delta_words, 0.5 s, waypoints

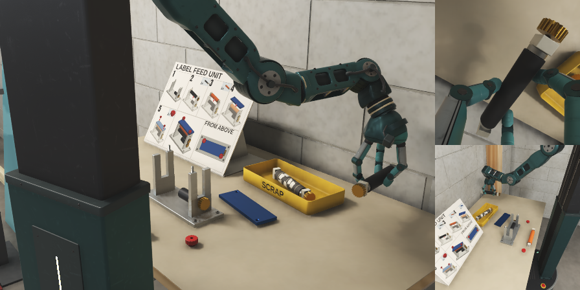R 381 449 1044, 0 100 0, -71 0 70, 56, tips 0 -18 154, 40 23 153, -39 23 153. Base. Camera 552, 0 33 94, 100 0 0

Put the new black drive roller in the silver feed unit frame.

R left 1 up 18 close 15t500512495i494497499m505497500
